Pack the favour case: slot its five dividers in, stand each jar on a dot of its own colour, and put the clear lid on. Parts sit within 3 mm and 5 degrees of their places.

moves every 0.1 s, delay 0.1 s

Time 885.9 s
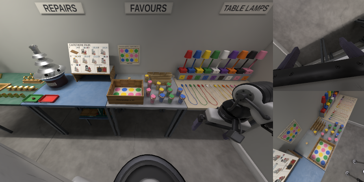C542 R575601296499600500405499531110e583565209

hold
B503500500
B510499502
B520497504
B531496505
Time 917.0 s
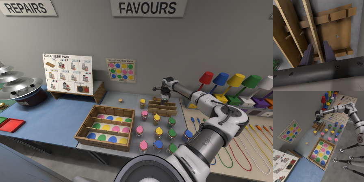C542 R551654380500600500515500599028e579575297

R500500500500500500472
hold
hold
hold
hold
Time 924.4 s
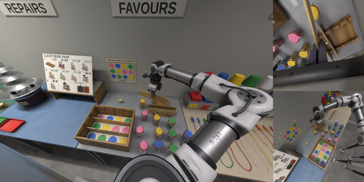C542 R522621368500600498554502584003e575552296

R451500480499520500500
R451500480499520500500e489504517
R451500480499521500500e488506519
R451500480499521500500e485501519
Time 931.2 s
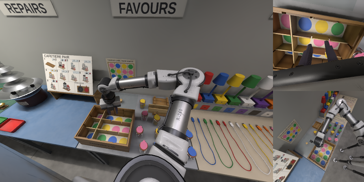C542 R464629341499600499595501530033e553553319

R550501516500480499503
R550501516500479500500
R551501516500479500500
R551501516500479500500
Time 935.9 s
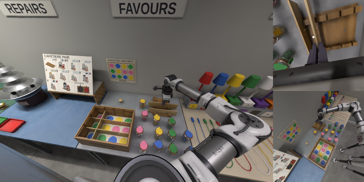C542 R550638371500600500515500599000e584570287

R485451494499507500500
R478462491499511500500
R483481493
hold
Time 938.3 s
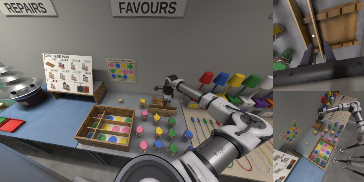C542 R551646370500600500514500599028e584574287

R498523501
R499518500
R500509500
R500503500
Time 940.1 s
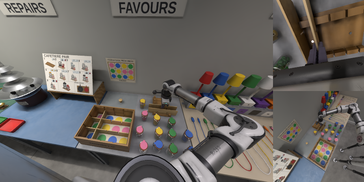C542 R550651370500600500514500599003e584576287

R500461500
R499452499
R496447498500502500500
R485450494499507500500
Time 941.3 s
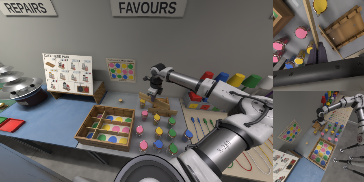C542 R521621358500600498560502580003e579554290

R460500484499520500500
R461500483498520500500
R460500483499520500500
R460500483499520500500e488498517
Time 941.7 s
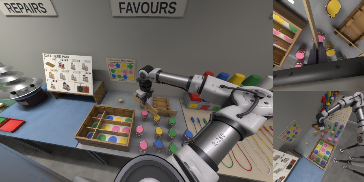C542 R506621351499600496580503560003e574550295

R460499484499520500500e489509521
R461500484499520500500e487509522
R461500484499520499500
R460500483499520499500
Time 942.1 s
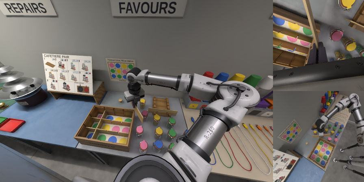C542 R490620345499600495593502536003e569551303

R460499483499520500500e479498522
R461500483499520500500e480506523
R461500483499520500500e477504523
R459500483498520499500e471496523
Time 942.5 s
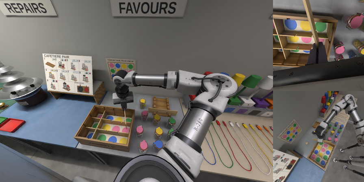C542 R474620338499600494600502510003e560551312

R458500483499519499500e470502525
R458503483499516499500e469511527
R459505483499511500500e468511525
R466506486499506500500
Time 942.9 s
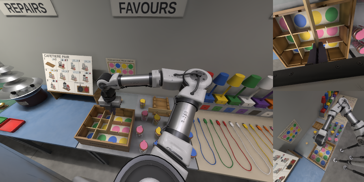C542 R457621331499600492599500488003e547553323

R475505490500503500500
R487504495
R495502498
hold
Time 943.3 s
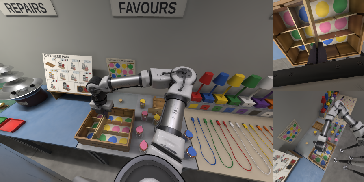C542 R450623328499600492599500485003e541553326

hold
R501506500
R501511501500499500500
R501512501
R500509501501499500500
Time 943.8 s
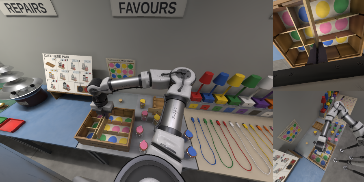C542 R451626328499600492599500486003e541554326

R500506501502500500500
R500505501503500500500
R500504500503500500500
R500505500504500500500
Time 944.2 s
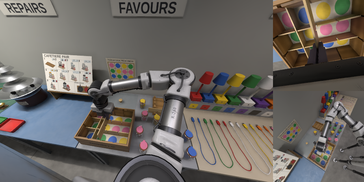C542 R451629328499600496599500486003e541554327

R500508499
R500512499502500499500
R500516499
R500520500501500500500
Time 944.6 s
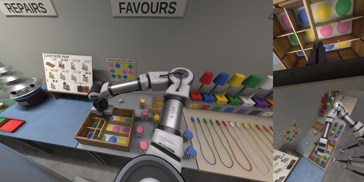C542 R451633328500600499599500486003e539555327

R500524500
R500526500
R500527500
R500527500
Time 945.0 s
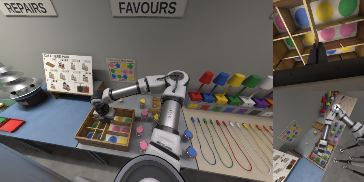C542 R451643328500600499599500486003e538560329

R500525500
R500521500
R500515500
R500510500
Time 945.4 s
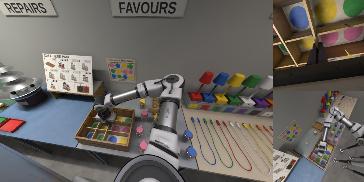C542 R451652328500600499599500486003e537565331

hold
R500502500
hold
hold
R500501500500500500525
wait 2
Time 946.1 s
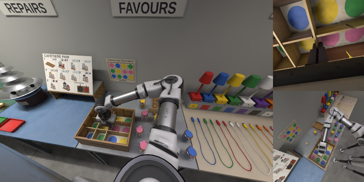C542 R451653328500600499599500486003e537565331

hold
hold
hold
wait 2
R500489500
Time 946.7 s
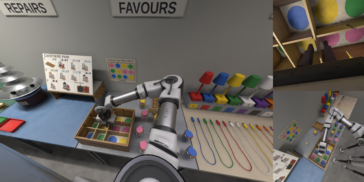C542 R451653328500600499599500486028e537565331

R500477500
R501462500
R502455501500499500500
R511453504500494500500
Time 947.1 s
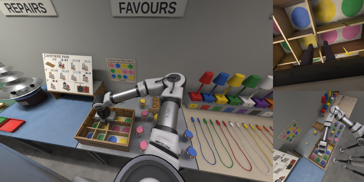C542 R451643328499600499599500486028e539558328

R523459507500489500503
R534474510500484500500
R539489511500481500504e537505478
R541499512500480499500
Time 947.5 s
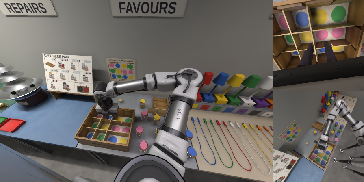C542 R461629331499600500600501503032e552554320

R541501513500479499500
R541502513500479499500
R540501513499480500503
R541501512499480500500
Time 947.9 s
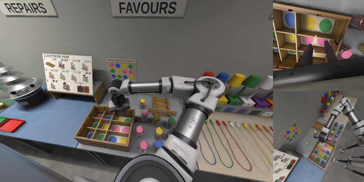C542 R477629336500600500595500531035e565558310

R541501512500480500500
R541502512501479500500
R540501513500479500503
R541501513500480499500
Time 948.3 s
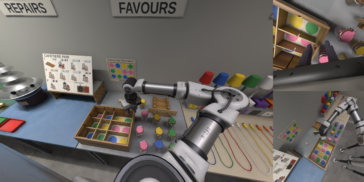C542 R493630341499600500583501556038e575561299

R541501513500480499500
R541501512500480500500
R540501512500479500500
R540501512500479500500
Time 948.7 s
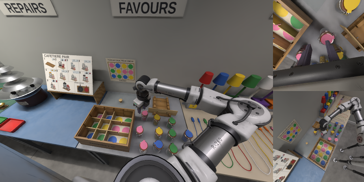C542 R509630346499600499564501577038e582564290

R540501512500479500504
R541501513500480500500
R541502513500480499505
R544503514500480499500
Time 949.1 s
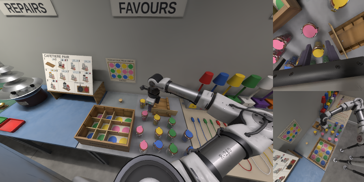C542 R526630352499600499540501592043e585566282

R546504514500481500500
R547507514500485500500
R544510513501489500500
R535510511
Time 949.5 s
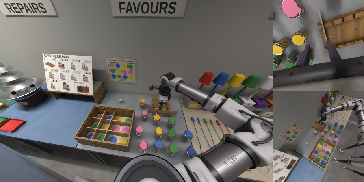C542 R544633357499600499518501598043e588569278

R526508508
R514505504
hold
hold
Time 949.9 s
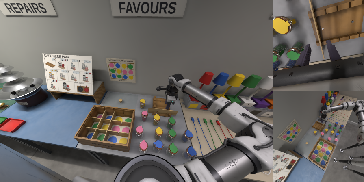C542 R553636360499600500515500599043e588571276

hold
hold
R496507501500500500494
R493514502499499500487
R491523502
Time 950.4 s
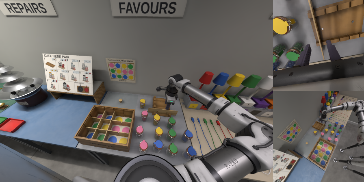C542 R551638360499600500514501599043e588572278

R491527502500500500485e498516508
R493530501e499518505
R495528501e499517505
R498523501
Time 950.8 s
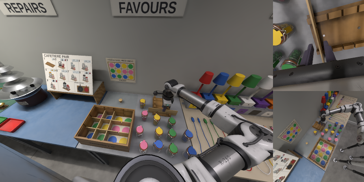C542 R549649361499600499514501599028e588578280

R499517500
R501510500
hold
R500500500
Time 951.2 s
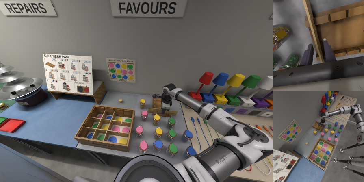C542 R548654361499600499514501599028e587581280

R500499500500500499472
R500500500
hold
hold
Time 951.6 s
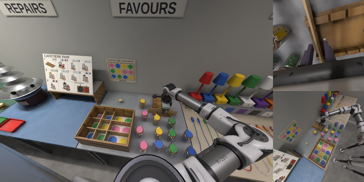C542 R548654361500600499514501599016e587581280

hold
hold
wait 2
R500491500
R500480500
